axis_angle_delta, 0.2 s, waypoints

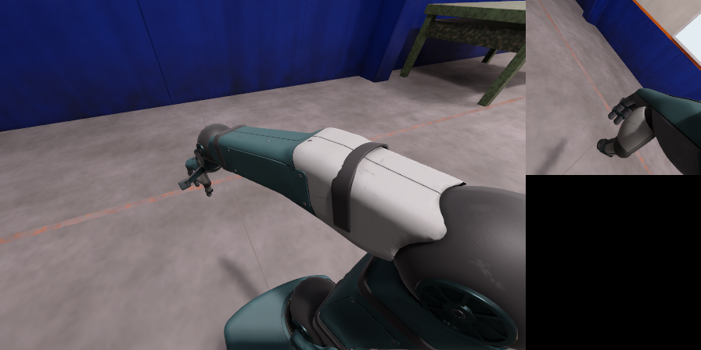R 439 159 1021, 0 0 -100, 94 35 0, 40, tips 15 19 124, 21 74 125, 4 74 125. Base. Camera 17 142 1446, 66 -27 -70, -38 -93 0

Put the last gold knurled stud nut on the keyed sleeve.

position: -0.1 0.0 0.0; rotation: 0.33 -0.92 0.19 0.1; gripper: 4.1; thumb: -0.1 0.0 0.0; index: 0.0 0.0 0.1; middle: 0.0 0.0 0.0
base: 0.4 0.0 -0.5
